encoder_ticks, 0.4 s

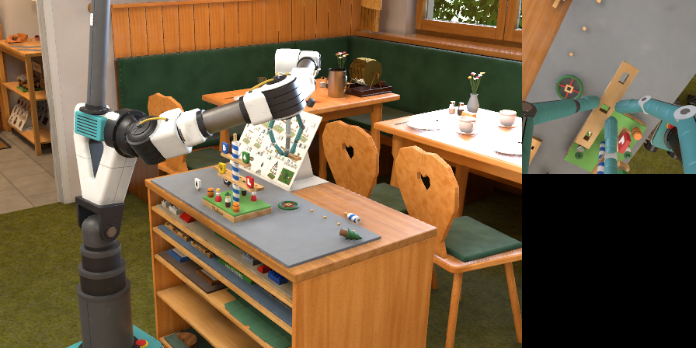R joints 135 56 -116 95 -70 94 46, 539 -278 1000, 0 0 -100, -98 19 -1, 19, tips 0 -19 200, 10 9 198, -11 9 198. Torso joints 241. Base. Camera -986 -1655 1628, 68 66 -32, 70 -72 0
3584,2681,727,3124,1247,3114,2568,19,0,-19,200,10,9,198,-11,9,198,241,0,0,2048

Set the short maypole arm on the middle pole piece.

3642,2547,773,3133,1357,3143,2707,4,0,-12,198,8,4,197,-10,5,197,240,0,0,2048
